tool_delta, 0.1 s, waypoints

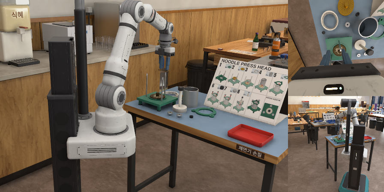R 129 445 1867, 0 100 0, 74 0 -67, 36. Base. Camera 656, 1 32 95, 100 -3 0

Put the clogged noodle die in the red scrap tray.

R439514500500499500500 B500500500
